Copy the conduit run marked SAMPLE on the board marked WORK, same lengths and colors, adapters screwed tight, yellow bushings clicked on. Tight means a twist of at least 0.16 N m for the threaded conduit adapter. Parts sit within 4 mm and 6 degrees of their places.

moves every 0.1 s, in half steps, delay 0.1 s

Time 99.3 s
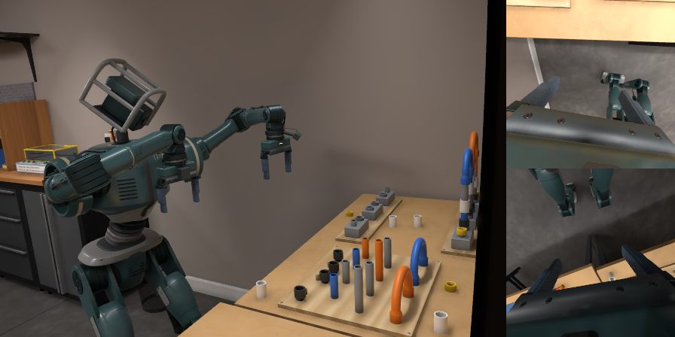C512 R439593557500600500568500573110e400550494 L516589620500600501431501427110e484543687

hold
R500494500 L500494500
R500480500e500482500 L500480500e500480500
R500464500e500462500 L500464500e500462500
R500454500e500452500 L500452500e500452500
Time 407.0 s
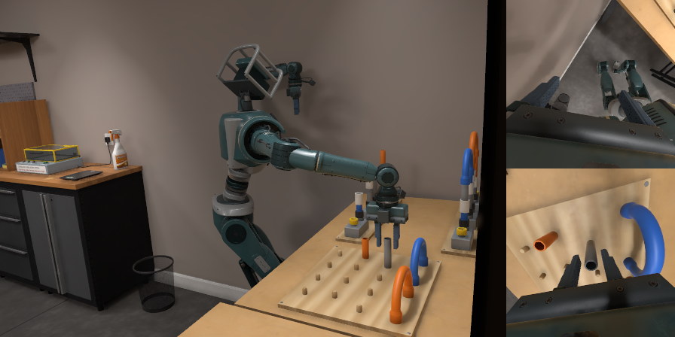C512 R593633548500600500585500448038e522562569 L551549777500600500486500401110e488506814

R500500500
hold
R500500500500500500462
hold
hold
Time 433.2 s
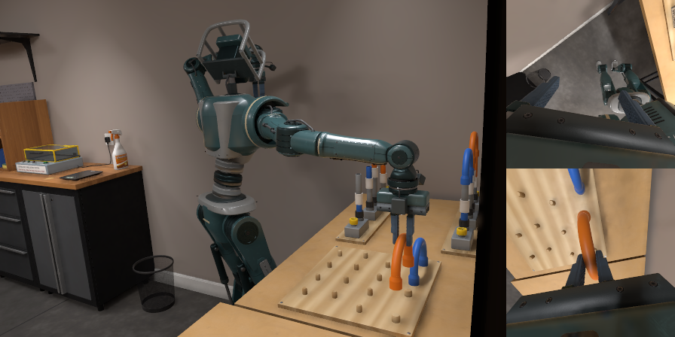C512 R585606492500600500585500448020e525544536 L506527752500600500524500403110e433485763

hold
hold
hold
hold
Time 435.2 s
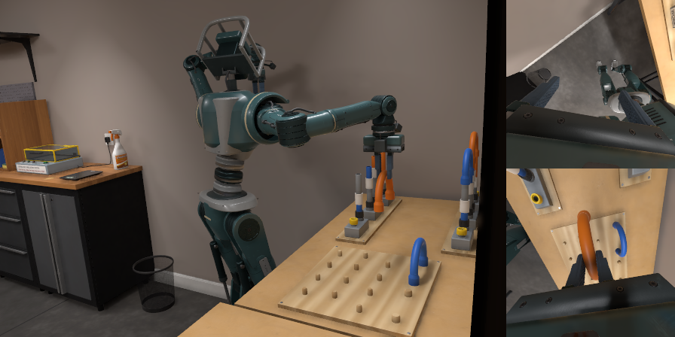C512 R595583567500600500586500449020e525539536 L506526752500600500524500403110e433483763

R518470608e574496520
R516472609
R517470610
R517472610
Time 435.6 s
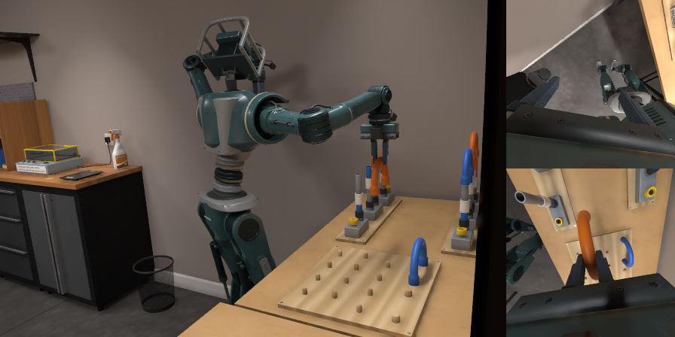C512 R599577590500600500586500449020e541538541 L506526752500600500524500403110e433483763

R517472610
R516470609
R516470607
R516470607
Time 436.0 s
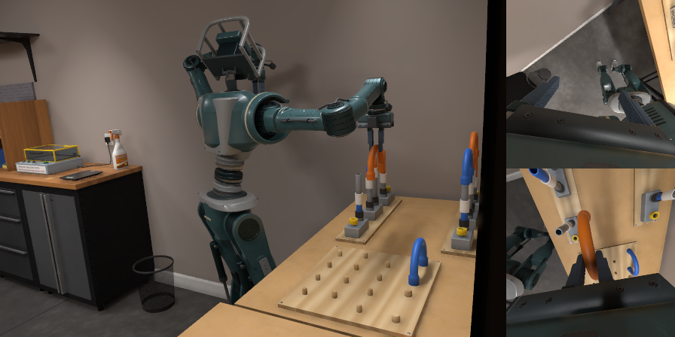C512 R602571613500600500586500449020e560536551 L506526752500600500524500403110e433483763

R517470610e575478578
R517472610
R516474609
R516476609
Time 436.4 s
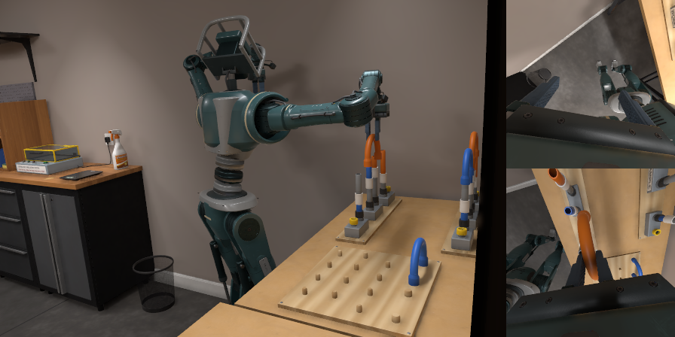C512 R605565636499600500586500449020e576532567 L506526752500600500524500403110e433483763

R517476610
R517478610e538476596
R516480609e527462596
R517482610501498498500e519462600
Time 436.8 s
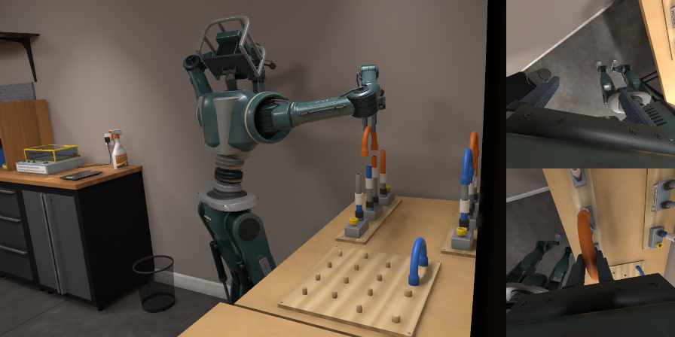C512 R609560659499600500586501449020e586528588 L506526752500600500524500403110e433483763

R517484612e513474604
R517488610e507482608
R515496600
R513506587
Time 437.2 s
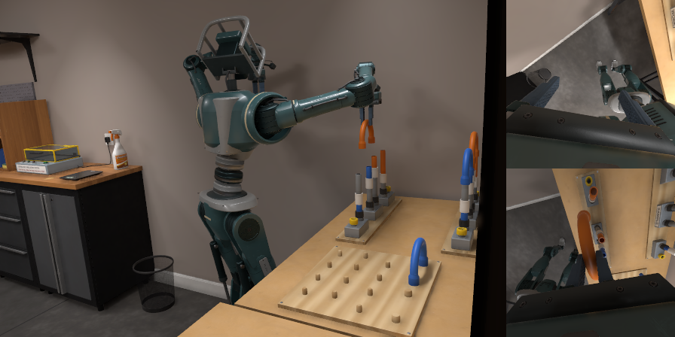C512 R612557682499600499586500449020e589521610 L506526752500600500524500403110e433483763

R510514557
R505518530 L500500500
R503514510
R501508503
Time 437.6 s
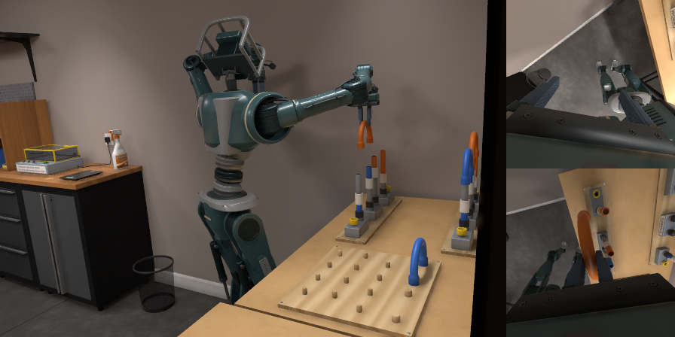C512 R613560693500600500586500449020e589521624 L506526753500600500524500403110e433483763

hold
hold
hold
R517502489
R532506478
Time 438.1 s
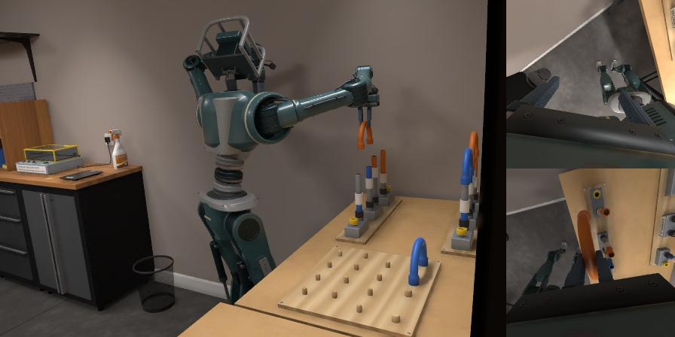C512 R613560694500600500586500449020e589522624 L506526753500600500524500403110e433483763

R544512470500502500500
R546516471
R537518476
R524516483
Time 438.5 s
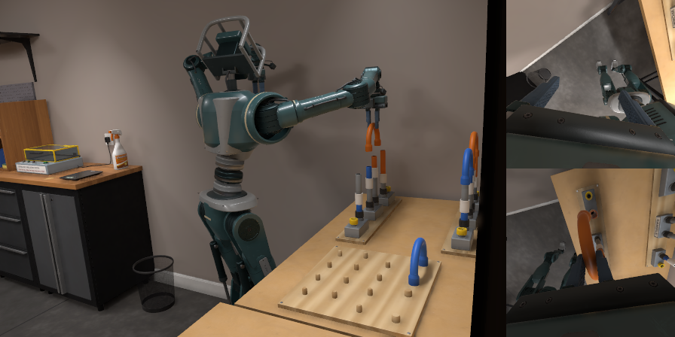C512 R621563688500600500586500449020e589523622 L506526752500600500524500403110e433483763

R512514492
R505512498
R503516499
R500520500
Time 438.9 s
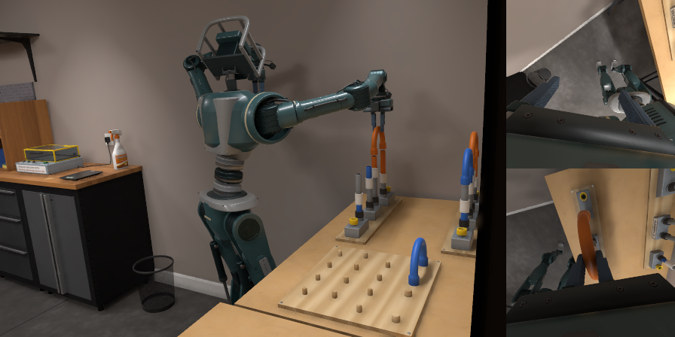C512 R625566686500600500586500449020e590525621 L506526752500600500524500403110e433483763

R498514499
hold
R500500500
hold
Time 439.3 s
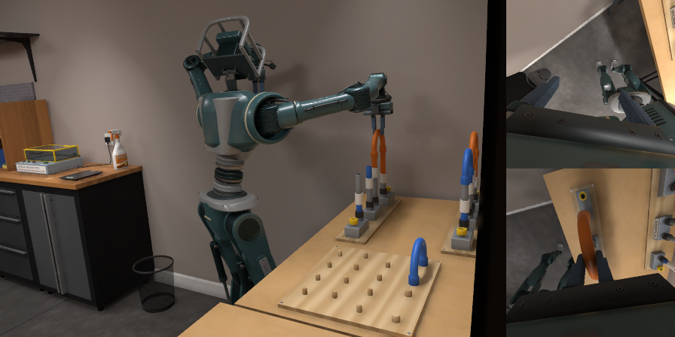C512 R625569686500600500586500449020e590526620 L506526752500600500524500403110e433483763

R500502500
R500510500
R500518500
R500520500
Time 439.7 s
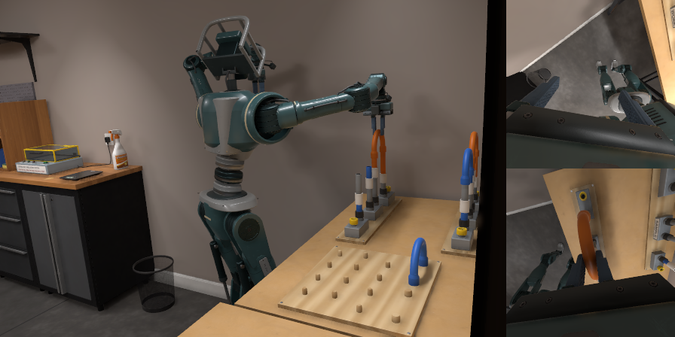C512 R625569686500600500586500449020e590527620 L506526752500600500524500403110e433483763

R500514500
hold
R500504500
hold
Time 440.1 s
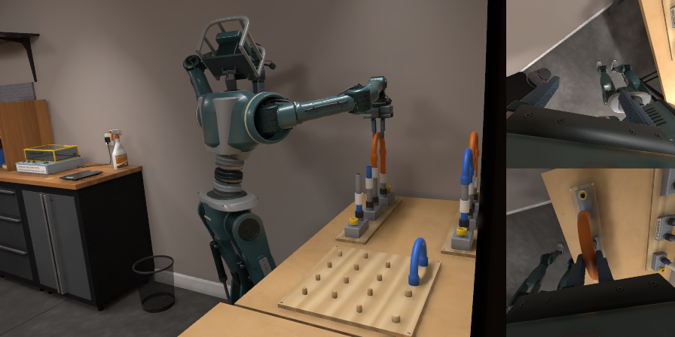C512 R625572686500600500586500449020e590528620 L506526752500600500524500403110e433483763

hold
R500500500
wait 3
R500500500500500500518
hold
hold
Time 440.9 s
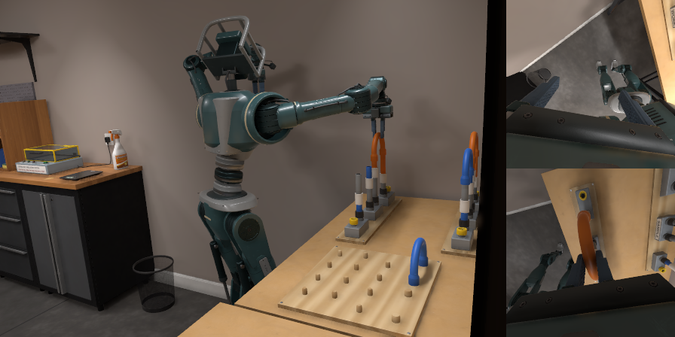C512 R625572686500600500586500449023e590528620 L506526752500600500524500403110e433483763

hold
hold
hold
R500490500
R502466501
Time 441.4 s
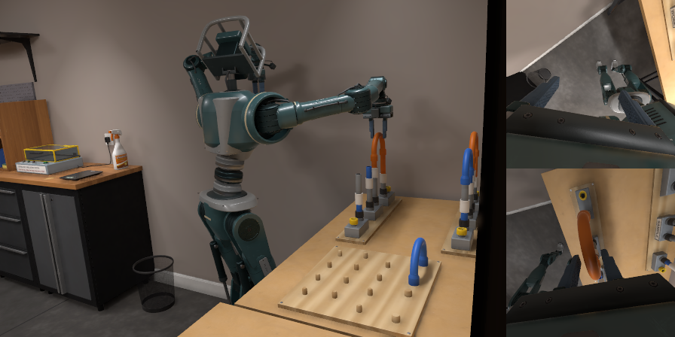C512 R625572686500600500586500449038e590528620 L506526752500600500524500403110e433483763

R500444489501500498500
R496436462
R493452431
R491484406
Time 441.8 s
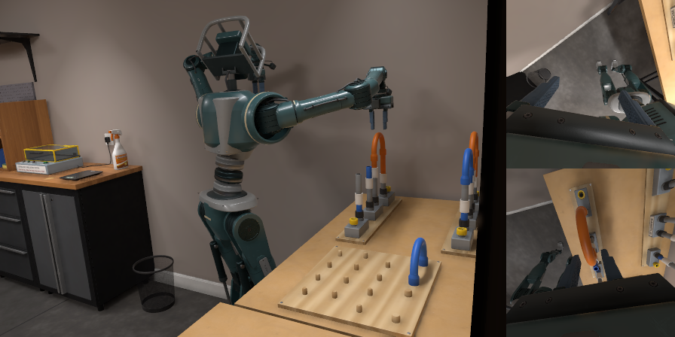C512 R624561681501600500586499449038e590524617 L506526753500600500524500403110e433483763

R490514393
R488532392
R487538394
R487542394
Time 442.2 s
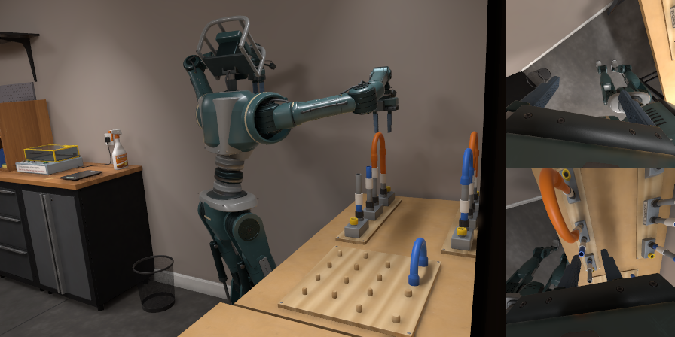C512 R622564659501600501586499449038e588526596 L506526752500600500524500403110e433483763

R490542393499502502500
R490542393
R489540395
R487540394
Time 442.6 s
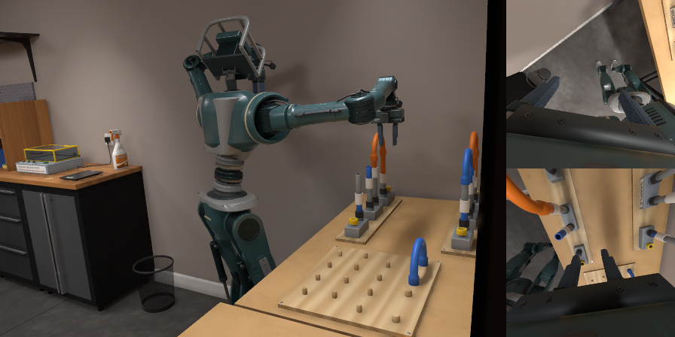C512 R620573637501600500585499448038e581531576 L506526752500600500524500403110e433483763

R487540394
R488540392
R489540395
R489540395
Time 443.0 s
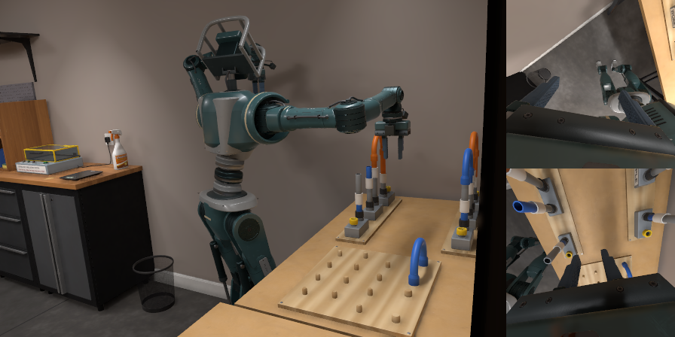C512 R618581614501600501585500448038e570535560 L506526752500600500524500403110e433483763

R489540395
R488540392
R488540392
R487540394
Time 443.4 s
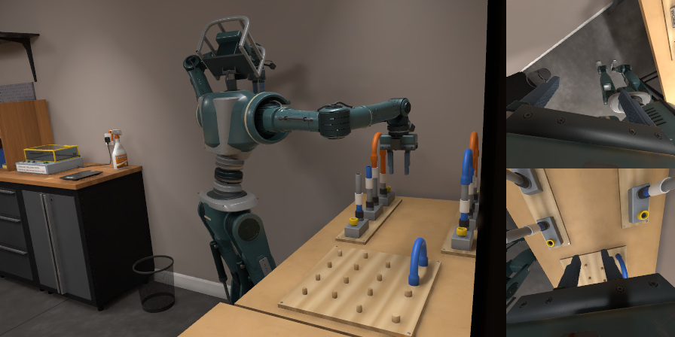C512 R616590592501600501585500448038e556537548 L506526752500600500524500403110e433483763

R489540395
R489540395e453506477 Le502500501
R489540395
R489540395
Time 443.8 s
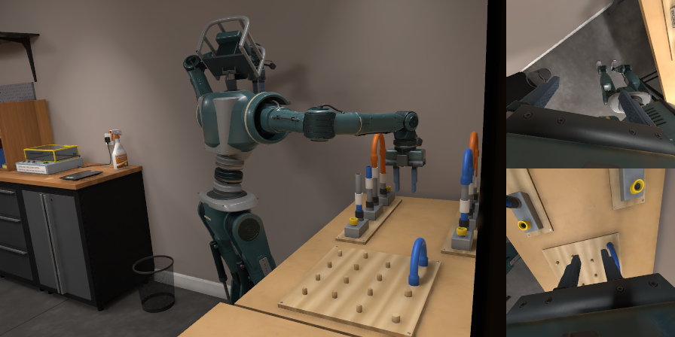C512 R614599570501600501585500448038e545537542 L506526752500600500524500403110e433483763

R486542394499500502500
R487542394
R490542399
R491544413
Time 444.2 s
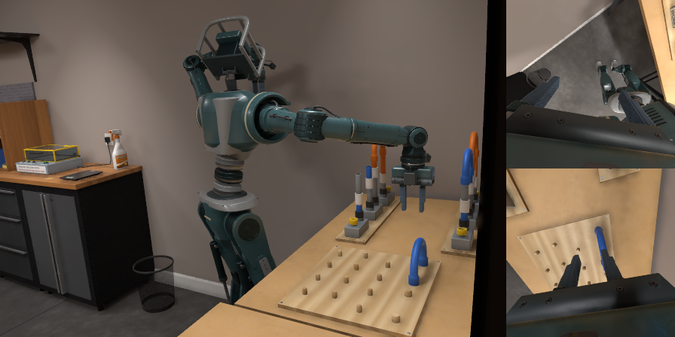C512 R612607548500600501585500448038e538537540 L506526752500600500524500403110e433483763

R492542432498500499500
R495536457
R499524480
R500514494
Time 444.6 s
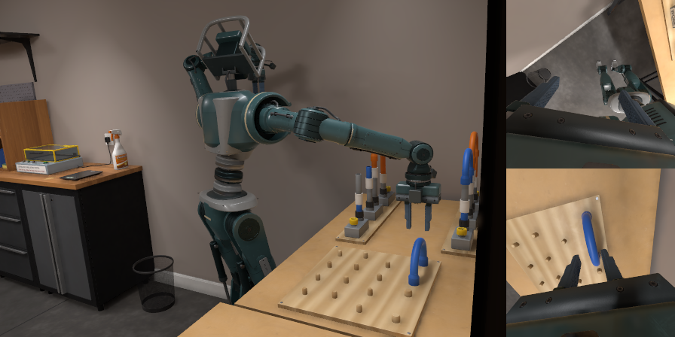C512 R610616535500600501585500448038e538537540 L506526752500600500524500403110e433483763

hold
hold
hold
R500518500
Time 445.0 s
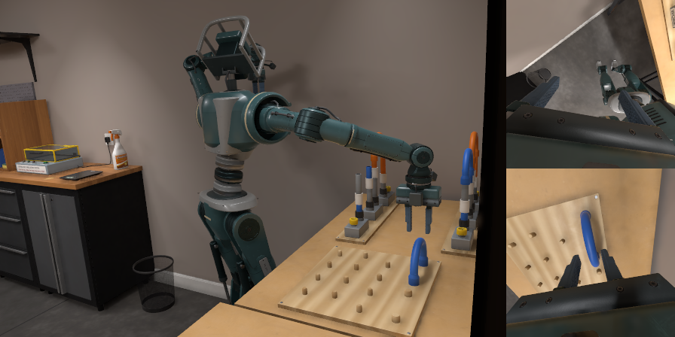C512 R610617535500600500585500448038e539537540 L506526752500600500524500403110e433483763

R501538498
R501548498499500502500e521508508
R501546498e519510507 Le501502498
R501534498
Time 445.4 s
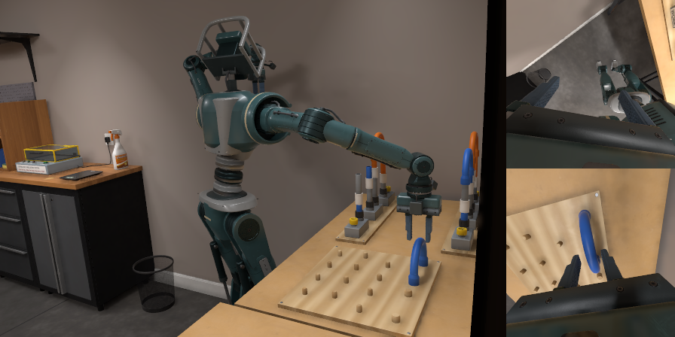C512 R610625535500600500585500448038e542538541 L506526752500600500524500403110e433484763

R500522500
R498512499
hold
hold
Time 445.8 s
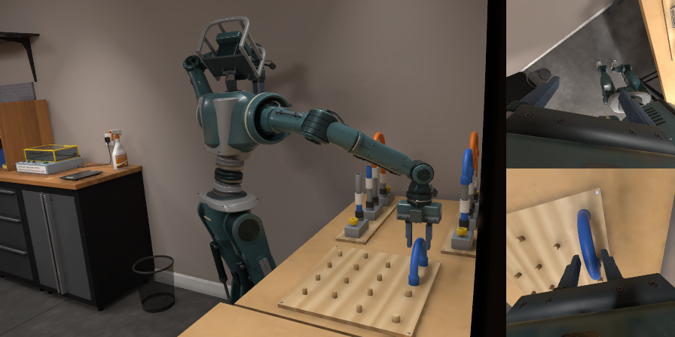C512 R610629534500600500585500448038e544539542 L506526752500600500524500403110e433484763

R500500500500500500462
hold
hold
hold
hold
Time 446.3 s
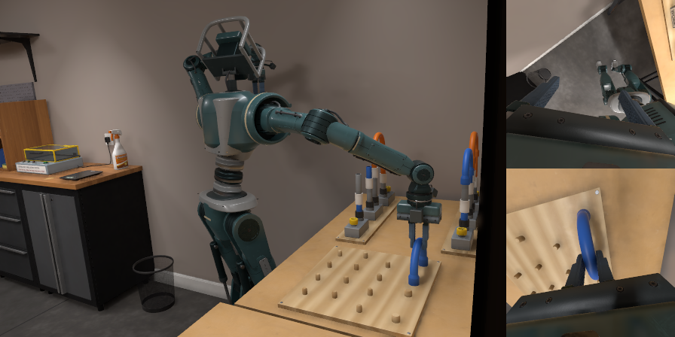C512 R610629534500600500585500448021e544539542 L506526752500600500524500403110e433484763

hold
R500496500
R500472500
R500444506501500498500
R495422528
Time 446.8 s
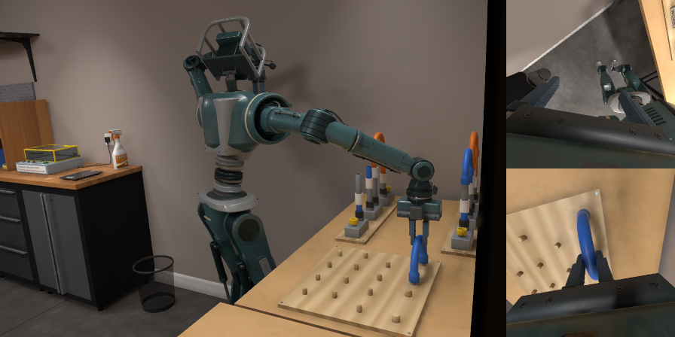C512 R611625534500600500585500448020e543538541 L506526752500600500524500403110e433484763

R489416556
R486426580e466496487
R483438592e477502493
R483444599e489504496
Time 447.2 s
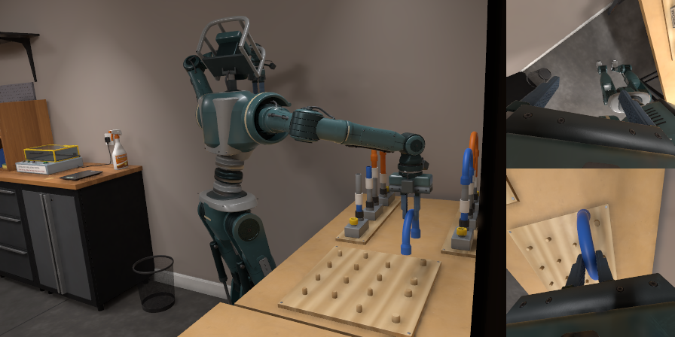C512 R608609547501600500585499448020e535537539 L506526752500600500524500403110e433483763

R482446600
R484444603
R481446604
R482446602
